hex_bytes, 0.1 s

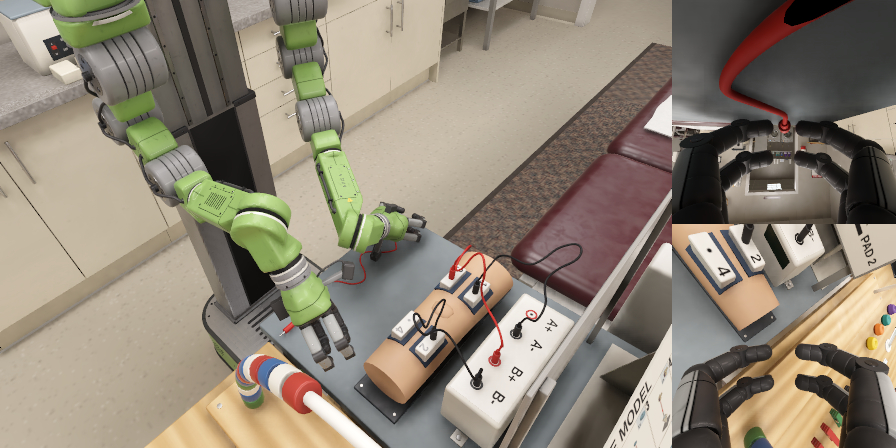R -42 666 373, 41 82 -41, 15 -50 -85, 22, tips 18 -19 131, 18 19 130, -18 19 130, -18 -19 131. L 123 809 821, 52 54 66, -79 0 62, 21, tips 18 19 130, 18 -18 130, -18 -19 130, -18 19 131. Base. Camera 1566, -5 70 71, 100 7 0

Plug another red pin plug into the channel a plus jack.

800800800800800800D41800800800800800800800800800800800800800800800800800800E858007F380080081380080080D8008007F1800800800800
